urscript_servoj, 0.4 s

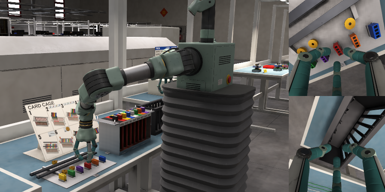R joints 108 63 -119 102 -111 89 -168, 467 -389 250, 1 0 -100, 100 -2 1, 30, tips 0 -23 147, 20 12 146, -20 11 147. L joints 71 64 -106 99 -124 70 -69, 414 400 57, 0 -1 -100, 0 -100 1, 34, tips 0 25 147, 21 -12 147, -22 -12 147. Torso joints 450. Base. Camera -562 1376 627, 55 -81 -20, -83 -56 2
servoj([1.8829, 1.0924, -2.0820, 1.7874, -1.9385, 1.5511, -2.9331]) # right
rq_move(201) # right
set_thumb([0.000, -0.023, 0.147]) # right
set_index([0.020, 0.012, 0.146]) # right
set_middle([-0.020, 0.011, 0.147]) # right
servoj([1.2403, 1.1156, -1.8458, 1.7305, -2.1667, 1.2165, -1.2028]) # left
rq_move(195) # left
set_thumb([0.000, 0.025, 0.147]) # left
set_index([0.021, -0.012, 0.147]) # left
set_middle([-0.022, -0.012, 0.147]) # left
set_torso([0.450])
set_base([0.000, 0.000, 0.0000])

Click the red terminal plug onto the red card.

servoj([1.8849, 1.0935, -2.0821, 1.7880, -1.9383, 1.5532, -2.9344]) # right
set_index([0.019, 0.012, 0.146]) # right
servoj([1.2212, 1.1124, -1.8452, 1.7252, -2.1791, 1.1890, -1.1929]) # left
rq_move(194) # left
